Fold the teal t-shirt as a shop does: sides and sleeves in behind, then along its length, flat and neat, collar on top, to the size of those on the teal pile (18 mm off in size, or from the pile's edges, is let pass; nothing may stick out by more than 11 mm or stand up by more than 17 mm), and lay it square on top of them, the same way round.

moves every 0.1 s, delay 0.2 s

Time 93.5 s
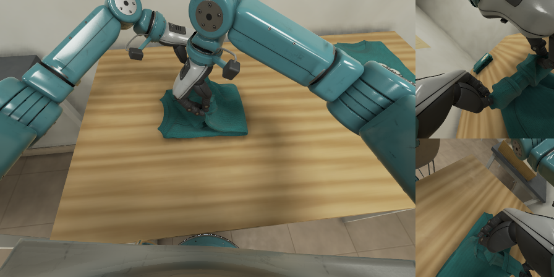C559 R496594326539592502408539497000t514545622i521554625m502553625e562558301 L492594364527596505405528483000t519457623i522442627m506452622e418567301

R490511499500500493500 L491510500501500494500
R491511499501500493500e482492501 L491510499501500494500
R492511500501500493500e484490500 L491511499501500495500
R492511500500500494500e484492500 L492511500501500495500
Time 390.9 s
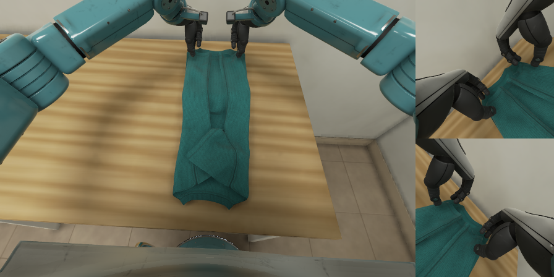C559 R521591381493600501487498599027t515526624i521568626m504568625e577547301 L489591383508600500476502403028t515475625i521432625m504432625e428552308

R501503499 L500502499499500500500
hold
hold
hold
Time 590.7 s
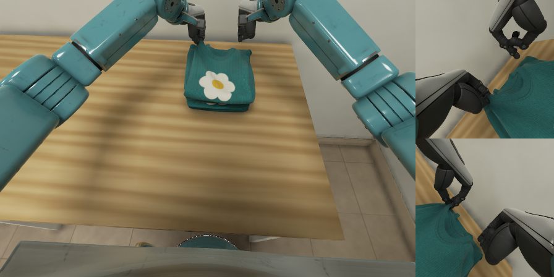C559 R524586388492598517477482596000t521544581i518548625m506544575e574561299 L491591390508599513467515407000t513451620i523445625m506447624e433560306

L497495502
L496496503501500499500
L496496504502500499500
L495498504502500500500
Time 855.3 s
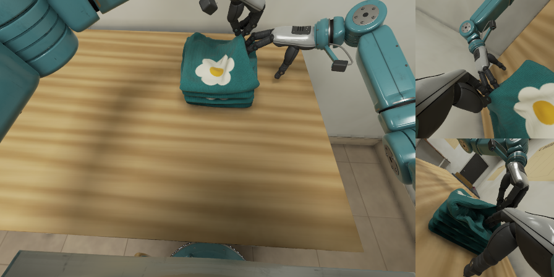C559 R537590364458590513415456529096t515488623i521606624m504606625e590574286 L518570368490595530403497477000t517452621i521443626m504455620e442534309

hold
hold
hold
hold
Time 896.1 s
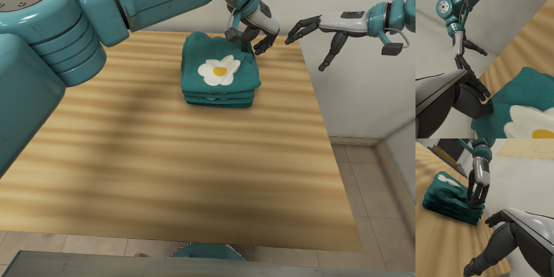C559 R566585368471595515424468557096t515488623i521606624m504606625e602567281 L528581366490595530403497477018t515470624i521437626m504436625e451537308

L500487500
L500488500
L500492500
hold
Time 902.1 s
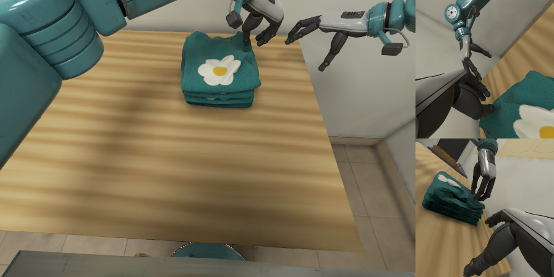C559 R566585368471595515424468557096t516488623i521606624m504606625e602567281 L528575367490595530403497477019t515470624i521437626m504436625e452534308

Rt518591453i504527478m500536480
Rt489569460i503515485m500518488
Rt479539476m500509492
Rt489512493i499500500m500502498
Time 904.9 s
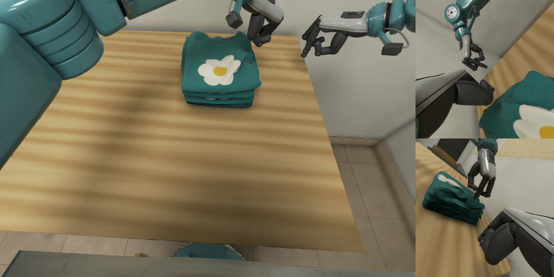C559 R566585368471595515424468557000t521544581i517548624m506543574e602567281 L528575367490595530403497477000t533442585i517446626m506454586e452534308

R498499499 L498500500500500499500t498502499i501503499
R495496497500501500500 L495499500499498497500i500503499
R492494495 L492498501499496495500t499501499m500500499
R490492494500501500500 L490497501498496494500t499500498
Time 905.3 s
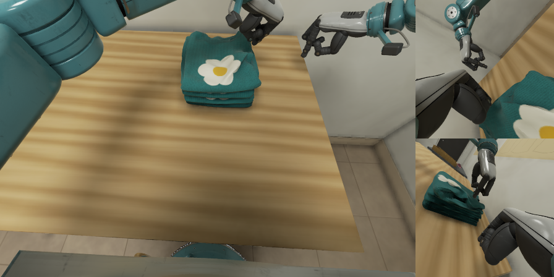C559 R566585368471595515424468557000t521544581i517548624m506543574e602567281 L528575367490595530403497477000t524455582i517451625m506457575e451534308

R488490493500502499500 L488497502497495493500t499500498
R486489492501502499500 L486498502497494492500
R484489491501502499500 L483498502496493491500e474503500
R482489491500502499500 L482498503496492490500
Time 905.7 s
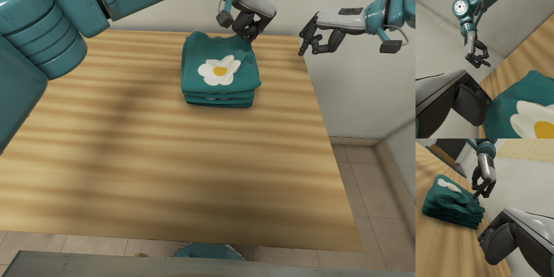C559 R562581365472595516425468558000t521544581i517548624m506543574e604568280 L524574367497596527404505471000t522456581i517453624m506457574e444535309

R480489490500503499500 L480498503496492489500
R479491490500503499500 L479500502495492488500
R478492490500503499500 L478500502495491488500
R476494489500503500500 L477500502495490488500
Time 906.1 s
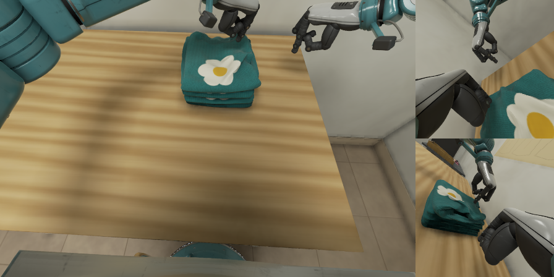C559 R555577361475595518427469561000t521544581i517548624m506543574e605568279 L517573368508597522410517460000t521456580i517453624m506457574e432538309

R474497488500503500500 L476500502496489489500
R472500488500504500500 L475501502498488493500
R470500488500505500500 L473501502499486496500e474499492
R469500488500505500500 L471503502499485499500e476497492
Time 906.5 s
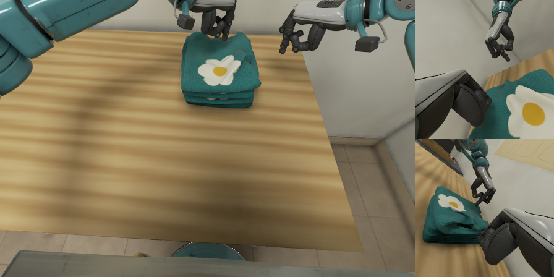C559 R544574357477595519429470564000t521544581i517548624m506543574e604570279 L508573369522596517421528446000t521456580i517453624m506457574e419543306

R470500489500505500500 L473503502500485500500e480499492
R473501491500505500500 L476504501500485500500e484501493
R480501493500504500500 L482505501500486500500
R486501495500504500500 L488506501500488500500
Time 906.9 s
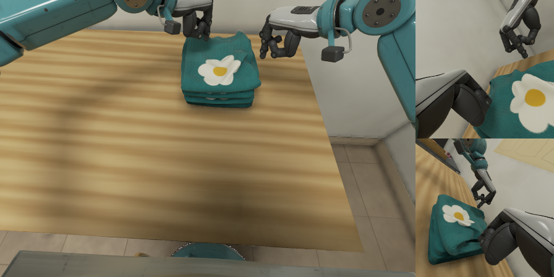C559 R531574352478595521435470569000t521544581i517548624m506543574e600572280 L496574370522595522436530430000t521456580i517453624m506457574e409542303

R492502497500503500500 L494508500500491500500
R496506498 L498511500
R499509499 L500512500
R500512500 L500513500
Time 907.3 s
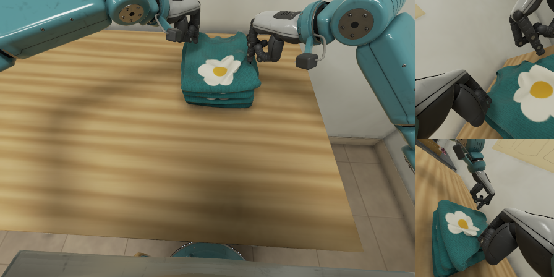C559 R525575350480595522439470573000t521544581i517548624m506543574e597574281 L490577370518595525449531420000t521456580i517453624m506457574e406544301

R501510500 L500510500
L500505500
hold
R500500500
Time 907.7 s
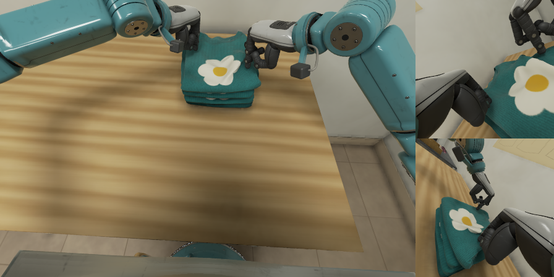C559 R524579349480595522439470573000t521544581i517548624m506543574e597576280 L490581370517595525450531419000t521456580i517453624m506457574e406547301

hold
R500505500 L500503500
R500514500 L500509500
R500516500 L500512500
L500507500
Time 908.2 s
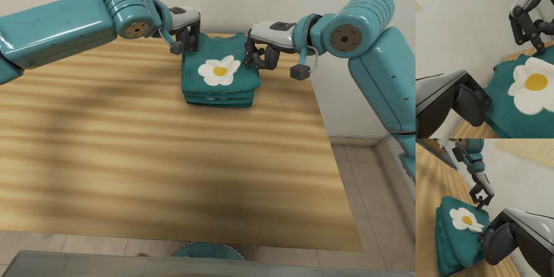C559 R525580349480595522439470573000t521544581i517548624m506543574e597576279 L490583370517595525450531419000t521456580i517453624m506457574e406548301

R500501500 L500502500
L500502500
hold
R500501500 L500502500
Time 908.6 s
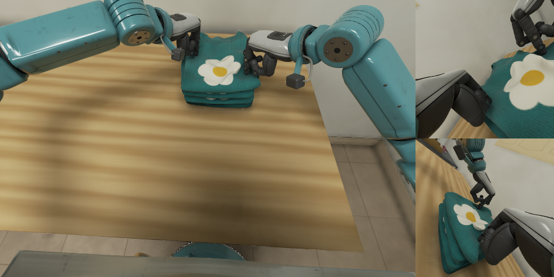C559 R525584349480595522439470573000t521544581i517548624m506543574e597578278 L490586370517595525450531419000t521456580i517453624m506457574e406549301

hold
L500502500
hold
R500501499 L499502500i500498501
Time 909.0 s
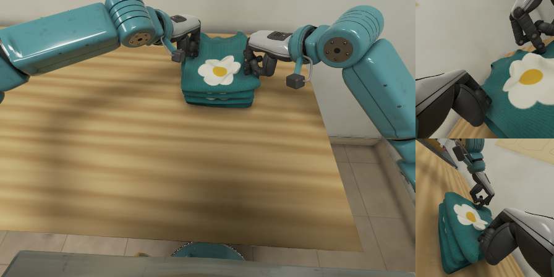C559 R525584349480595522439470573000t521544581i517548624m506543574e597578278 L490586370517595525450531419000t521456580i517453624m506457574e406550301

R501501497 L498501501
R502501497i500501500 L498501501
R502501497 L497501501
R501501497 L497502501i499499500
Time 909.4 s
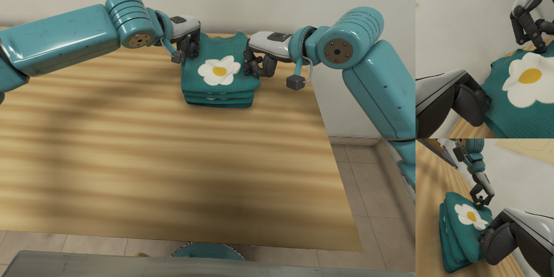C559 R525584349480595522439470573000t521544581i517548624m506543574e597578277 L490587370517595525450531419000t521456580i517452625m506457574e406550300

R501500497
R501501498 L498501501
R501501498i500502501 L497502502
R501501497 L497502502i500501500
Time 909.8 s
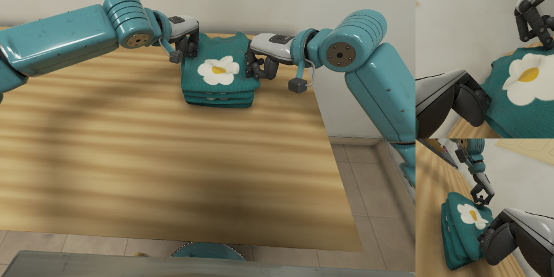C559 R525585347480595522439470573000t521544581i518546624m506543574e598579277 L489587370518595525450531419000t521456580i517451625m506457574e406550300

R502501497 L497502501i500502500
R502501498i499502500 L497501501i500501500
R501501498 L498502501
R501501497 L498502502
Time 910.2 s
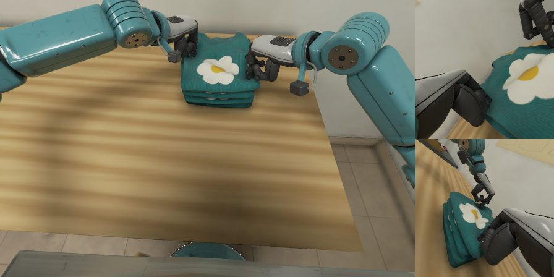C559 R526585346480595522439470573000t521544581i518548625m506543574e599579276 L488587371518595525450531419000t521456580i517452625m506457574e405550300

L498502501
R500500499i499503501
hold
hold
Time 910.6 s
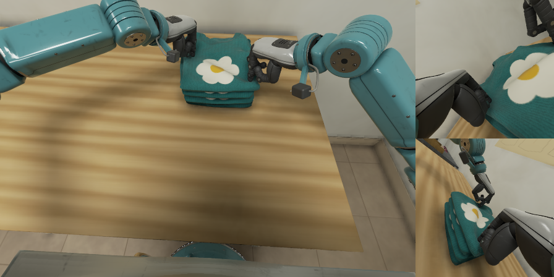C559 R527585345480595522439470573000t521544581i517546624m506543574e600579275 L487587371518595525450531419000t521456580i517452625m506457574e405550300

Ri499502501
L499502501
hold
R500498501 L499501501
R500493501 L499500501
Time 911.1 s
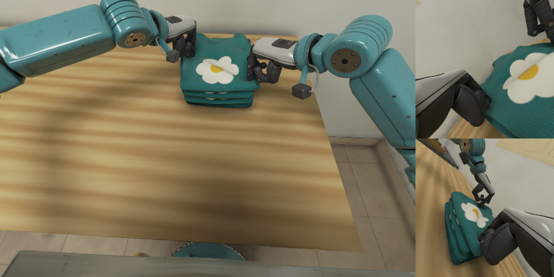C559 R527585345480595522439470573000t521544581i517549625m506544574e600579275 L487587371518595525450531419000t521456580i517452625m506457574e405550300

R500489500i500499500 L499499501
R500488500500501500500i500498500 L500498500
R499488503500502500500 L500497500
R499487507500503500500 L500496500
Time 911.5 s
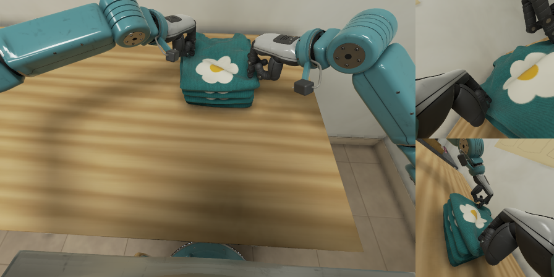C559 R527583345480595522439470573000t521544581i517550625m506544574e600578276 L487587371517595525450531419000t521456580i517452625m506457574e405550300

R499487514500504500500 L500496500
R500488521500505500500 L501496500
R499492525499505500500 L501495500
R499495527500505500500i500499500 L500495500
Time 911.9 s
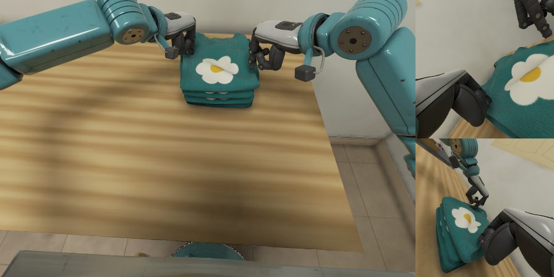C559 R526577348481595523442470576000t521544581i517548624m506544574e598575279 L487585371517595525450531419000t521456580i517452625m506457574e405549300

R498498526500505500500 L500495501
R498499525500504500500i500500501 L499495501
R498501524501503500500 L499495501
R498501524501503500500 L499495502
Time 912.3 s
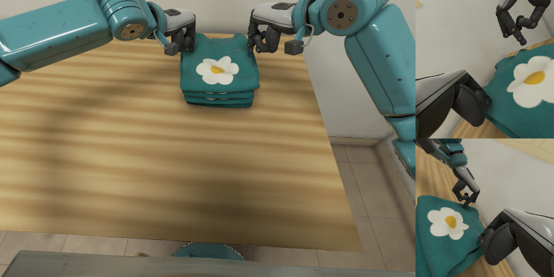C559 R526575359482596523448471580000t521544581i517548624m506544574e592572285 L487583371517595525450531419000t521456580i517452625m506457574e405548300

R498502523500503500500 L499495503
R498502522500503500500 L498496503
R498503519501503500500 L498497502
R498503517501503500500 L498497502
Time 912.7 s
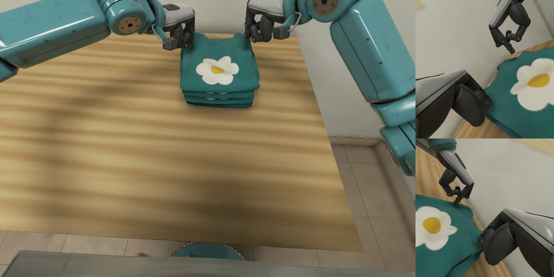C559 R525575370483596524451471582000t521544581i517547624m506544574e587570290 L486581372517595525450531419000t521456580i517452625m506457574e405547300

R498503515 L499497502
R498504512500501500500 L499498502
R499503508500501500500 L500499501
L500499500
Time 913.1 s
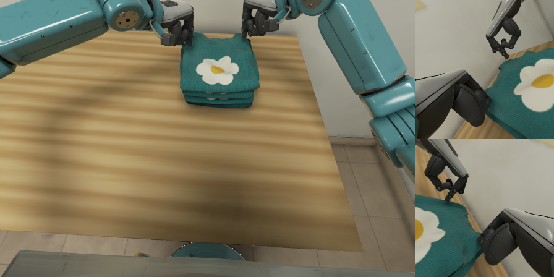C559 R524576377484596525454470584000t521544581i517547624m506544574e582568292 L486580373517595525450531419000t521456580i517452625m506457574e405546300

hold
hold
hold
R500502501
